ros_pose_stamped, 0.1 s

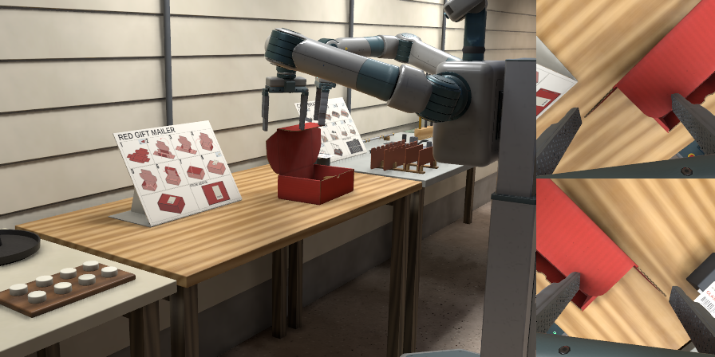R 646 -128 253, 8 4 -100, 61 -79 1, 121. L 642 119 253, 8 -4 -100, -58 -82 -1, 122. Base. Camera -547 1949 534, 55 -81 -21, -82 -57 0
right_pose: {position: {x: 0.6463, y: -0.1279, z: 0.2533}, orientation: {x: -0.946, y: -0.321, z: -0.044, w: 0.008}}
right_gripper: {position: 0.1206}
left_pose: {position: {x: 0.6417, y: 0.1191, z: 0.2531}, orientation: {x: 0.952, y: -0.302, z: 0.043, w: 0.008}}
left_gripper: {position: 0.1216}
base: {forward: 0.0000, left: 0.0000, turn_left: 0.000}

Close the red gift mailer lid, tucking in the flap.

right_pose: {position: {x: 0.6601, y: -0.1283, z: 0.2434}, orientation: {x: -0.944, y: -0.322, z: 0.013, w: 0.070}}
left_pose: {position: {x: 0.6557, y: 0.1196, z: 0.2438}, orientation: {x: 0.950, y: -0.303, z: -0.011, w: 0.069}}
base: {forward: 0.0000, left: -0.0001, turn_left: 0.000}
